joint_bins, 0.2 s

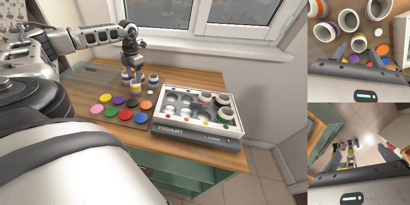R joints 149 70 -120 123 -60 102 -129, 310 -290 285, 0 0 -100, 0 -100 0, 110. L joints 82 84 -83 93 -91 89 5, 387 495 108, 0 0 -100, -5 -100 0, 68. Torso joints 395. Base. Head 46 45. Camera 97 58 450, 49 50 -71, 72 -70 0

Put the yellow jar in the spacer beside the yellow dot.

128 128 128 128 128 128 128 255 127 128 127 128 128 126 128 159 128 128 128 128 128 128
